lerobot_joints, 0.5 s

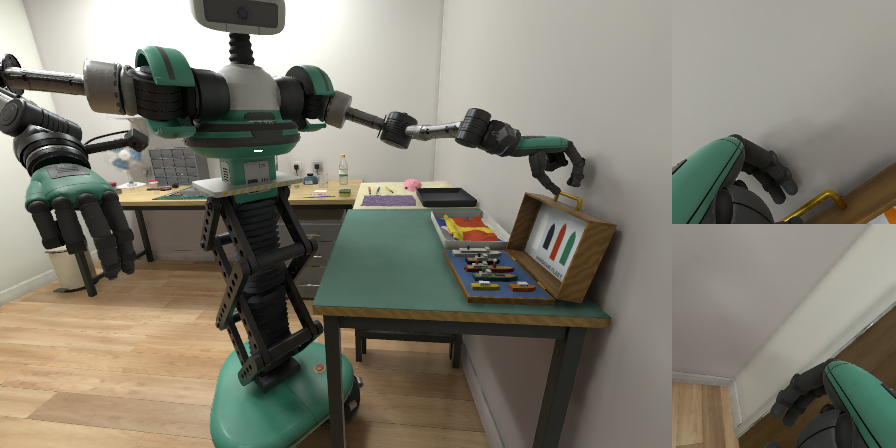R joints 68 109 -83 129 55 -24 38, 414 -396 200, 25 2 -97, 96 9 25, 21, tips 14 29 124, 24 65 125, 7 65 126, -10 40 66, -21 39 60. L joints 65 38 -62 74 2 -74 79, 698 347 216, 37 33 -87, -66 -56 -49, 18, tips 15 -30 125, 24 -63 125, 6 -63 126, -10 -40 67, -21 -39 59. Torso joints 315. Base. Camera 845 -413 347, -72 63 -30, 67 74 -4
{"right_j1.pos": 68.0, "right_j2.pos": 109.3, "right_j3.pos": -83.1, "right_j4.pos": 128.8, "right_j5.pos": 55.0, "right_j6.pos": -24.4, "right_j7.pos": 37.9, "right_grip.pos": 22, "right_thumb_x.pos": 14.5, "right_thumb_y.pos": 28.9, "right_thumb_z.pos": 124.3, "right_index_x.pos": 23.6, "right_index_y.pos": 64.7, "right_index_z.pos": 125.3, "right_middle_x.pos": 6.5, "right_middle_y.pos": 64.7, "right_middle_z.pos": 125.5, "right_ring_x.pos": -9.9, "right_ring_y.pos": 40.5, "right_ring_z.pos": 66.0, "right_little_x.pos": -21.4, "right_little_y.pos": 39.3, "right_little_z.pos": 59.5, "left_j1.pos": 64.9, "left_j2.pos": 37.8, "left_j3.pos": -62.1, "left_j4.pos": 74.3, "left_j5.pos": 1.6, "left_j6.pos": -74.0, "left_j7.pos": 79.2, "left_grip.pos": 19, "left_thumb_x.pos": 15.1, "left_thumb_y.pos": -30.3, "left_thumb_z.pos": 124.6, "left_index_x.pos": 23.5, "left_index_y.pos": -63.5, "left_index_z.pos": 125.3, "left_middle_x.pos": 6.3, "left_middle_y.pos": -63.4, "left_middle_z.pos": 125.5, "left_ring_x.pos": -9.7, "left_ring_y.pos": -40.2, "left_ring_z.pos": 66.5, "left_little_x.pos": -21.4, "left_little_y.pos": -39.4, "left_little_z.pos": 59.5, "t1.pos": 315.1, "forward.pos": 0.0, "left.pos": 0.0, "turn_left.pos": 0.0}

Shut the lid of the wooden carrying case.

{"right_j1.pos": 68.0, "right_j2.pos": 109.2, "right_j3.pos": -83.1, "right_j4.pos": 128.8, "right_j5.pos": 55.0, "right_j6.pos": -24.4, "right_j7.pos": 37.9, "right_grip.pos": 22, "right_thumb_x.pos": 14.4, "right_thumb_y.pos": 28.7, "right_thumb_z.pos": 124.3, "right_index_x.pos": 23.8, "right_index_y.pos": 65.1, "right_index_z.pos": 125.4, "right_middle_x.pos": 6.6, "right_middle_y.pos": 65.2, "right_middle_z.pos": 124.7, "right_ring_x.pos": -9.9, "right_ring_y.pos": 40.5, "right_ring_z.pos": 65.6, "right_little_x.pos": -20.8, "right_little_y.pos": 39.6, "right_little_z.pos": 59.6, "left_j1.pos": 63.9, "left_j2.pos": 36.2, "left_j3.pos": -62.4, "left_j4.pos": 69.5, "left_j5.pos": 0.1, "left_j6.pos": -70.2, "left_j7.pos": 80.5, "left_grip.pos": 19, "left_thumb_x.pos": 15.2, "left_thumb_y.pos": -30.4, "left_thumb_z.pos": 124.6, "left_index_x.pos": 23.5, "left_index_y.pos": -63.4, "left_index_z.pos": 125.3, "left_middle_x.pos": 6.3, "left_middle_y.pos": -63.3, "left_middle_z.pos": 125.6, "left_ring_x.pos": -9.8, "left_ring_y.pos": -41.0, "left_ring_z.pos": 66.1, "left_little_x.pos": -21.3, "left_little_y.pos": -39.5, "left_little_z.pos": 59.5, "t1.pos": 315.1, "forward.pos": 0.0, "left.pos": 0.2, "turn_left.pos": 0.0}
